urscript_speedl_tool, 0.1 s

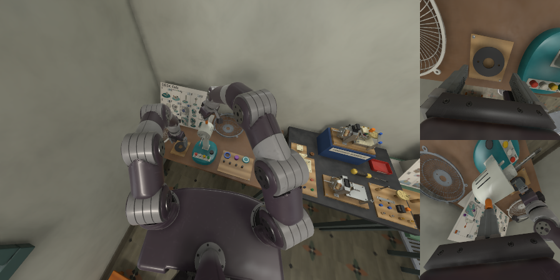R -25 598 546, -23 94 27, -75 1 -66, 0. L -213 821 515, 0 100 -1, 95 -1 -32, 94. Base. Camera 901, 0 84 55, 100 0 0

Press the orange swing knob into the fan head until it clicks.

speedl(in_tool([0.001, -0.001, 0.012, 0.00, 0.00, 0.00]), a=5) # right
rq_move(255) # right
speedl(in_tool([0.000, 0.000, 0.000, 0.00, 0.00, 0.00]), a=5) # left
rq_move(1) # left
set_base([0.000, 0.000, 0.00])
